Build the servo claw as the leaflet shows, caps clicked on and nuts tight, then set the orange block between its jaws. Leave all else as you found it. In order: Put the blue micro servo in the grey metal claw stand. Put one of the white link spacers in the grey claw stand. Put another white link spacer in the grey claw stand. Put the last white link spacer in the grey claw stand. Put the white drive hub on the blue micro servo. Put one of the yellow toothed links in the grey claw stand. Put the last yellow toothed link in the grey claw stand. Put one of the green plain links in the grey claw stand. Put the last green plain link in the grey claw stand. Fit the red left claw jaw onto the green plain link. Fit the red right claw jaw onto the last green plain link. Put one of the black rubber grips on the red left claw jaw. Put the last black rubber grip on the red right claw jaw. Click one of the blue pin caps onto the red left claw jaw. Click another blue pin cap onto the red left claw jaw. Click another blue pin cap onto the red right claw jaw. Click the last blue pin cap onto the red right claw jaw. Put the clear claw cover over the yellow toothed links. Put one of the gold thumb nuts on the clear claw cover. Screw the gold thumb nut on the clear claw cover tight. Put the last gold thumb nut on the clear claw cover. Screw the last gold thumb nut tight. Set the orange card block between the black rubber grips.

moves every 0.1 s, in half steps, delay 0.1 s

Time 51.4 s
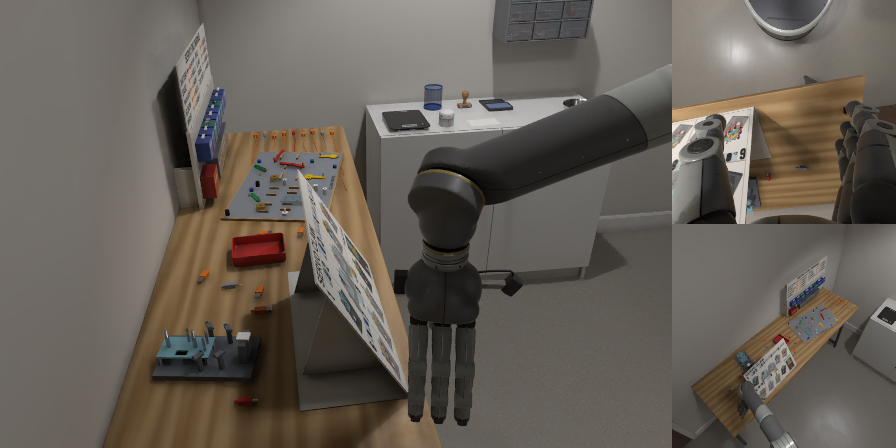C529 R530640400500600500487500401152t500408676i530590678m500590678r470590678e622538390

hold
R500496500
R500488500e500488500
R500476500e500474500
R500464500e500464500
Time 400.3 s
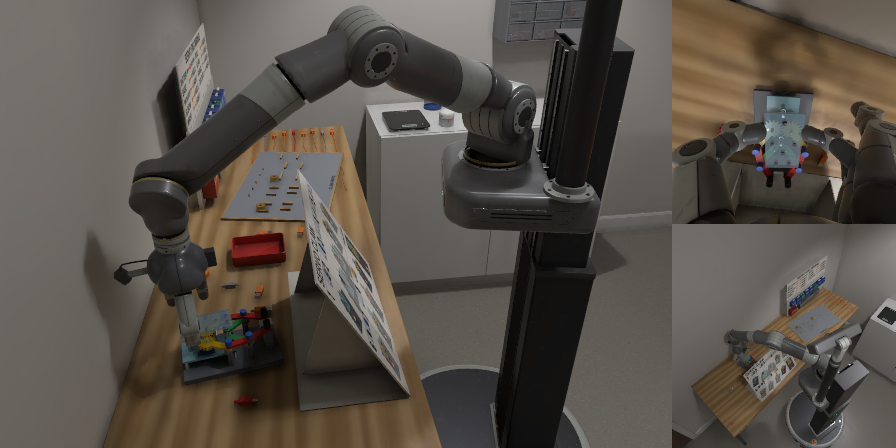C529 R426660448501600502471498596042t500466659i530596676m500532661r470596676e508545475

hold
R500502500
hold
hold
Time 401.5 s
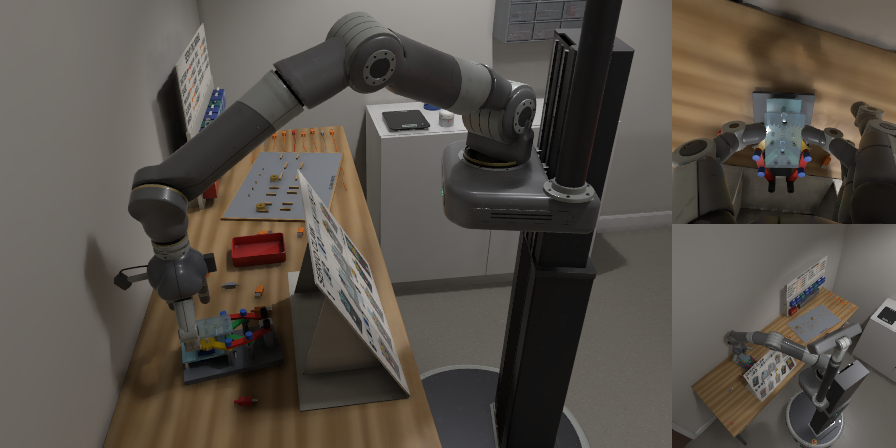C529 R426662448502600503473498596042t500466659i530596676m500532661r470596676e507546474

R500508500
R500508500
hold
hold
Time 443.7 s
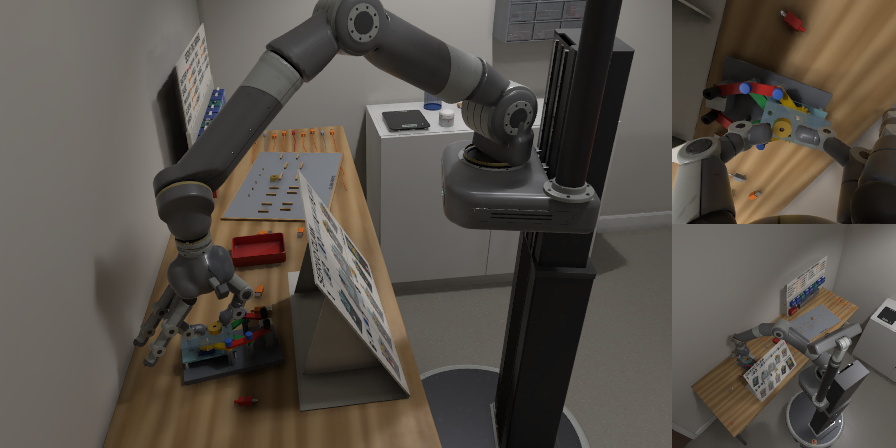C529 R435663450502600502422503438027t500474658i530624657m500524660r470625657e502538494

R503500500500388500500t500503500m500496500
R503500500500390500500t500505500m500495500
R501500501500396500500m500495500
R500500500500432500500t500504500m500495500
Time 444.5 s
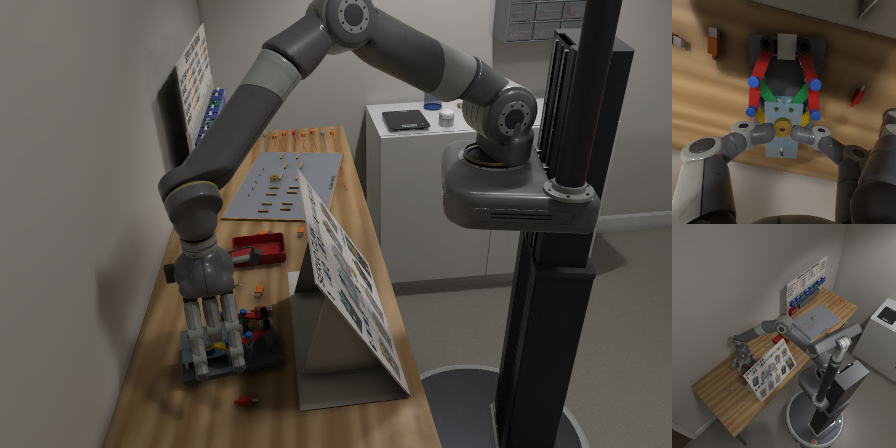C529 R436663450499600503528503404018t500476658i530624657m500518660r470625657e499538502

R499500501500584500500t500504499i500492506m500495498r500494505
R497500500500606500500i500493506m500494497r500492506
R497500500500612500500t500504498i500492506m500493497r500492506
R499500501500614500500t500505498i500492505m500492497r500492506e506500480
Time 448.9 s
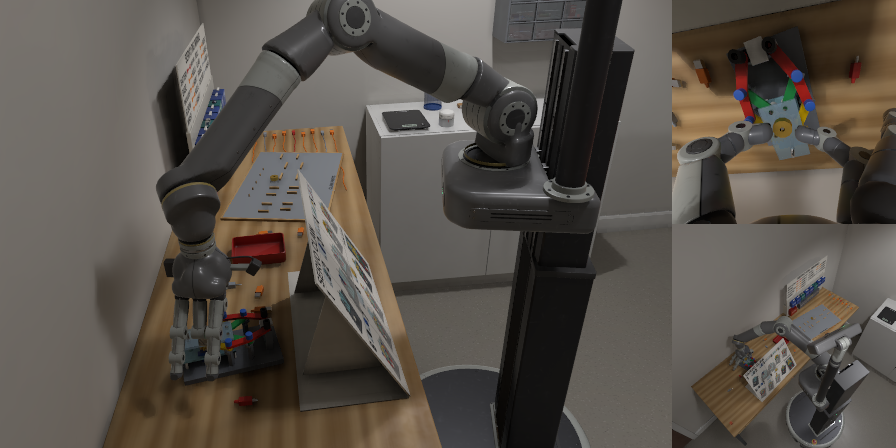C529 R436663450500600503503503400027t500474658i530624657m500524660r470625657e499538500

R501500501500394500500
R501500501500396500500
R501500501500400500500t500503500m500497500
R501500501500432500500t500505500m500495500
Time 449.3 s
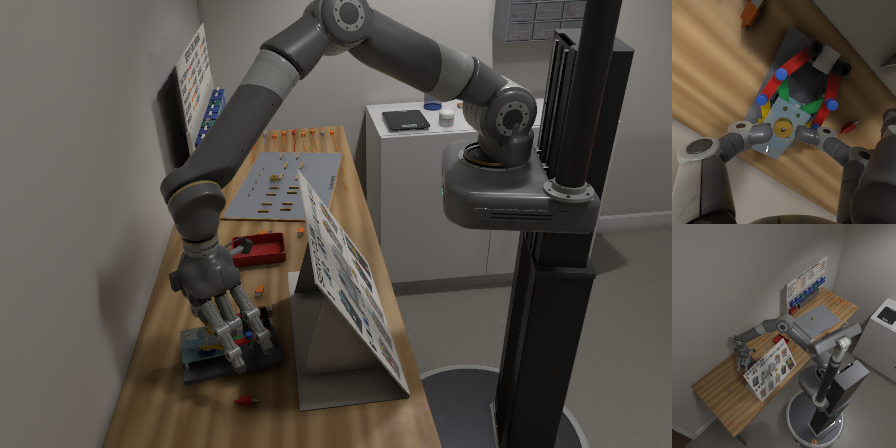C529 R436663450498600502576503435027t500474658i530624657m500524660r470625657e497539506

R500500500500474500500m500495500
Rt500504500m500495500
Rt500503500m500495500
Rt500500499m500497499
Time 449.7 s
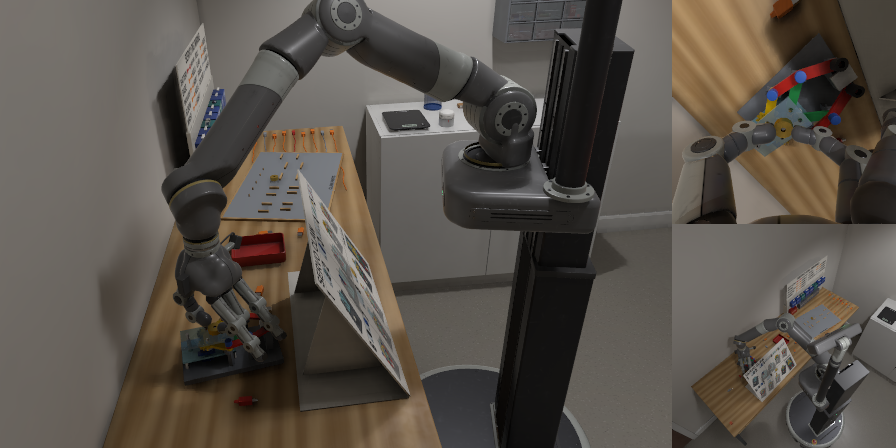C529 R436663450497600501588503452018t500478658i530624657m500519660r470625657e496540508

Rt500506495i500495504m500488493r500495504
Rt500512492i500493506m500479487r500493506
R500500500500504500500t500515490i500492506m500476484r500492506
R500500500500538500500t500515491i500492506m500476485r500492506
R500500500500580500500t500517490i500492506m500474484r500492506
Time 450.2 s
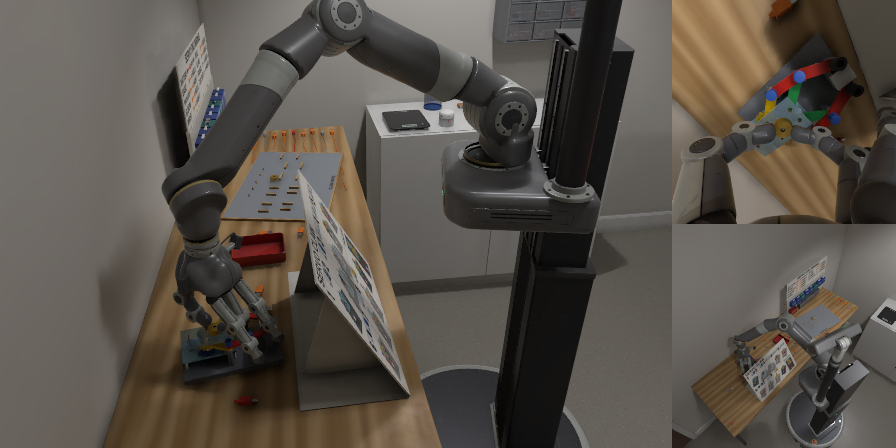C529 R436663450497600502587503451017t500478658i530618662m500518660r470618662e496540508

R499500499500600500500i500492505r500492505
R499500499500604500500i500492505r500492505
R499500499500606500500i500492505r500492505
R497500500500610500500i500492505r500492505
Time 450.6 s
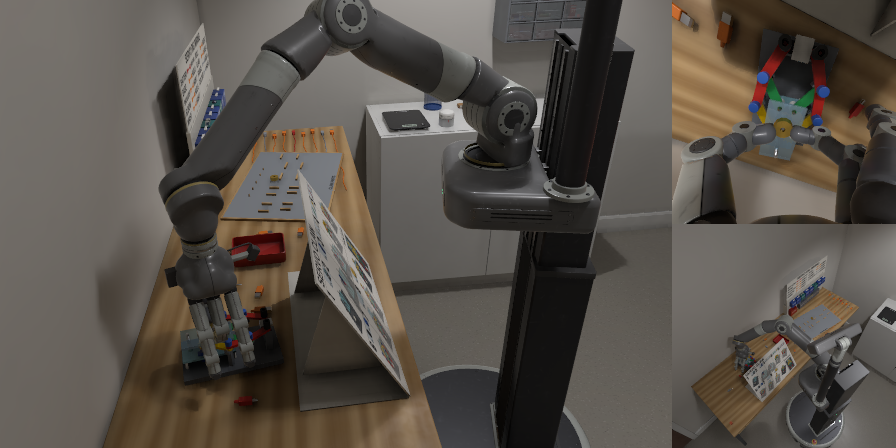C529 R436663450499600503525503403017t500478658i530607669m500518660r470608669e499538501

R497500500500610500500i500492504r500492505
R499500501500610500500t500517490i500491504r500491504
R499500501499610501500e508496485
R499500501499610501500
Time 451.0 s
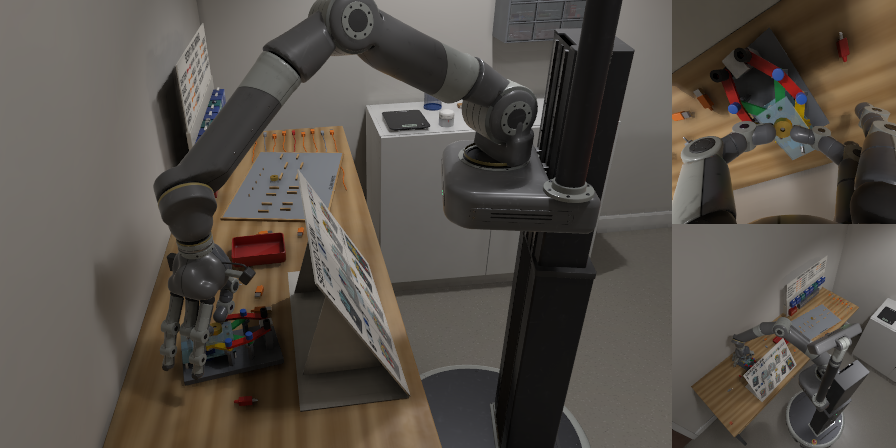C529 R435663450502600503452504412017t500478658i530599674m500518660r470599674e500538496

R499500501500612500500
R499500501500612500500
R499500501501610501500
R499500501501610501500
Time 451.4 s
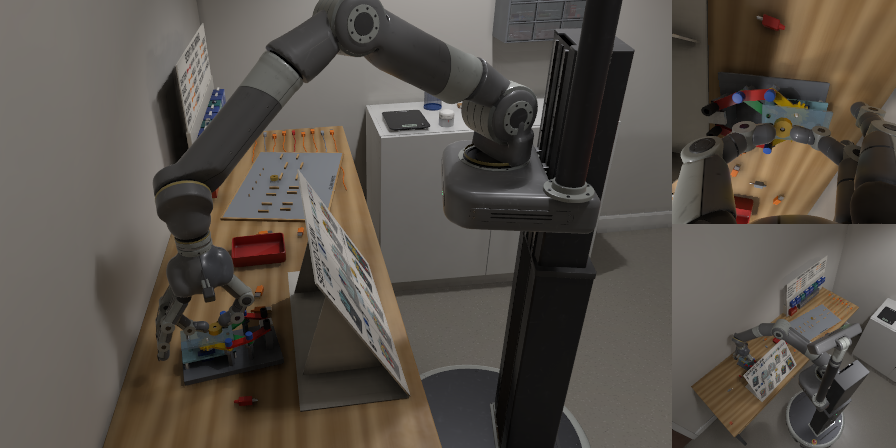C529 R435663451503600500402503478017t500478658i530595675m500518660r470595676e502537492

R500502500500600500500
R500502503500584500500
R500502503500572500500
R501502501501566501500
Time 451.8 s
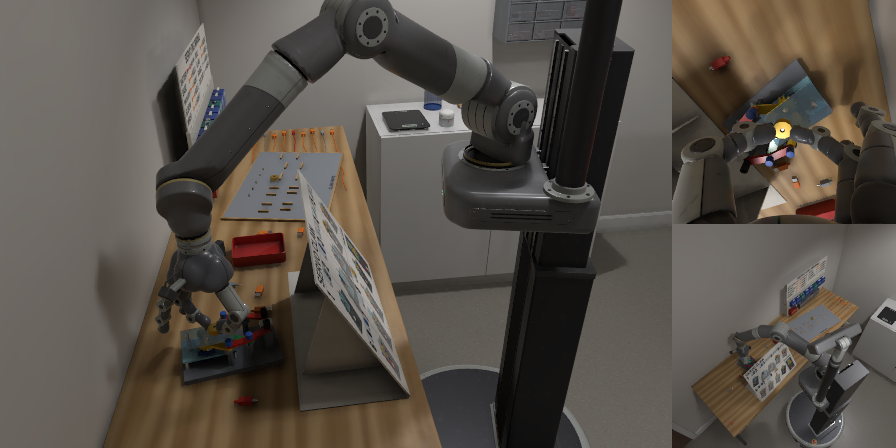C529 R435663451503600498417503556016t500478659i530595675m500517660r470595676e506536486

R501502501501568501500
R501502501500568500500
R501502501500568500500
R501504501500570500500
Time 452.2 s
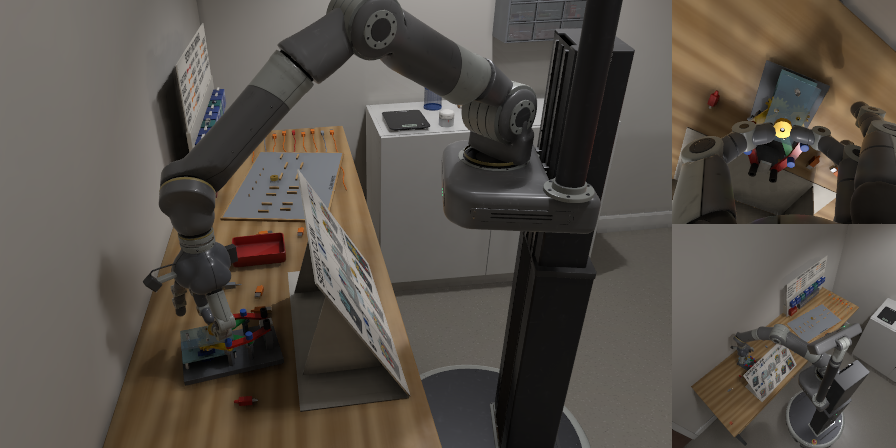C529 R435663451501600497449503586017t500477659i530595675m500518661r470595676e508536483

R504504502500570500500
R504502502501568499500
R503502500501548499500
R504502499500522500500
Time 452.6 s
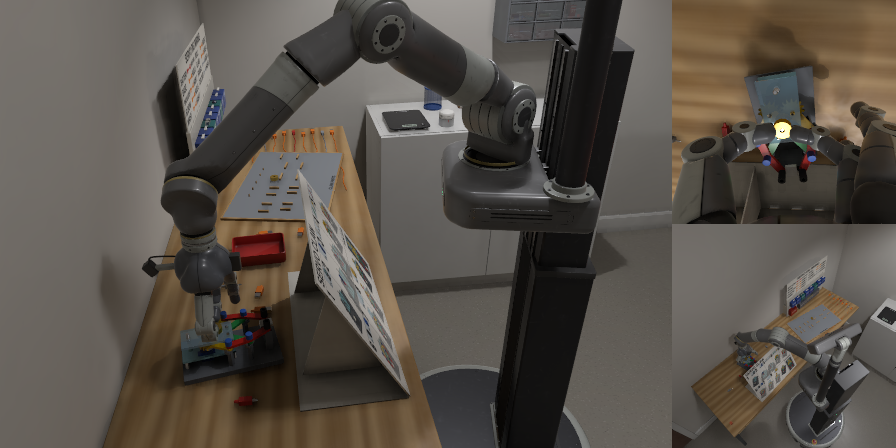C529 R435663451500600497499503600016t500478659i530595675m500517660r470595676e511536478

R506502500
hold
hold
R506504500501520499500
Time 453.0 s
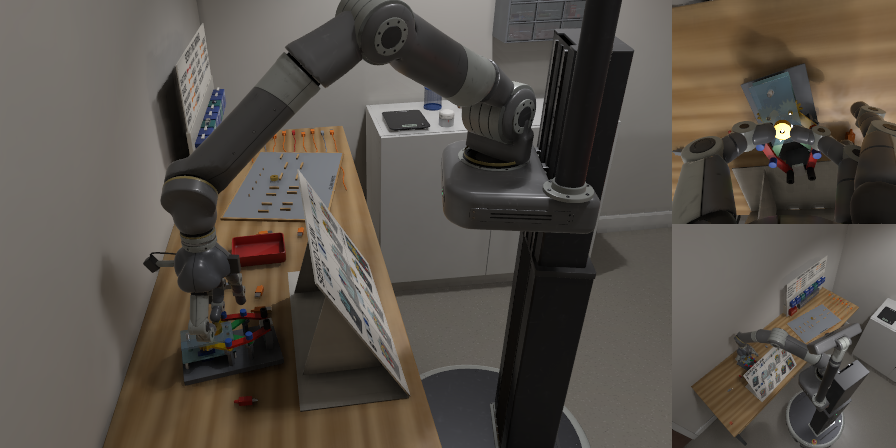C529 R435663451499600496507504600017t500478659i530595675m500518660r470595676e512536478

R507504499501548499500
R507504499501548499500
R510502496500524500500
hold
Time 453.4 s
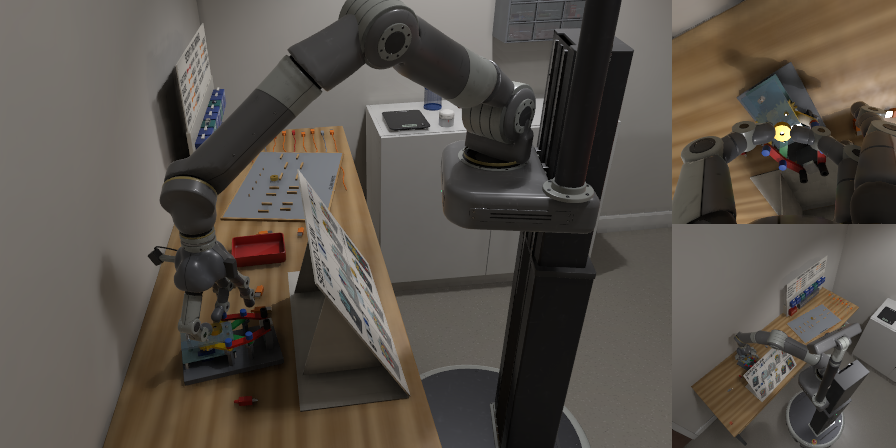C529 R434663452498600497533503594017t500477659i530595675m500518660r470595676e514536475

hold
Rt500513492m500482490r500500501
Rt500504498m500494498r500500501
Rt500499500m500501500r500499500
Rt500497500m500502500r500499500
